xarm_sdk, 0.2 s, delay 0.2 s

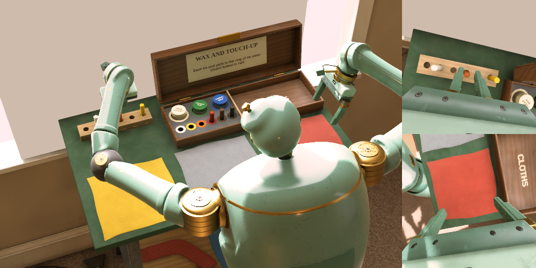R 443 -283 936, 0 34 -94, 100 1 1, 110. L 732 329 897, 42 1 -91, 1 -100 0, 26. Base. Camera -763 533 2272, 66 -22 -72, -33 -94 -2
right.set_servo_cartesian([443.1, -282.8, 935.7, 179.5, -20.0, 90.8])
right.set_gripper_position(850)
left.set_servo_cartesian([732.0, 329.2, 896.6, -179.8, -24.7, 0.4])
left.set_gripper_position(199)
base.move(0.0, 0.0, 0.0)

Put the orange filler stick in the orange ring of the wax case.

right.set_servo_cartesian([443.2, -282.9, 935.6, 179.5, -20.0, 90.8])
left.set_servo_cartesian([733.2, 330.7, 868.2, -179.7, -25.0, 0.5])
left.set_gripper_position(203)
base.move(0.0, 0.1, 0.0)
